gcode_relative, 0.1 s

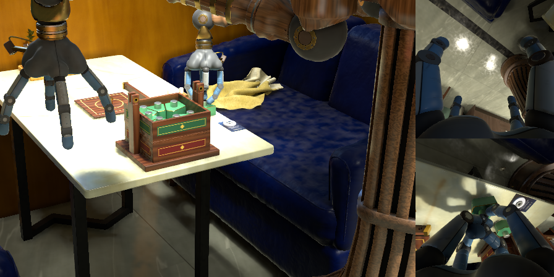R 709 -358 56, -15 22 -96, -56 78 27, 0, tips 0 12 159, 17 0 178, 0 -25 113, -20 0 178. L 489 643 358, 0 0 -100, 77 -64 -1, 195, tips 0 110 179, 110 0 179, 0 -110 179, -110 0 179. Base. Camera -433 1657 895, 45 -80 -39, -87 -49 2

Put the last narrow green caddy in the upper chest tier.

T1 G91 G1 X2.3 Y3.3 Z3.6 A0.0 B0.1 C1.0 S0.2
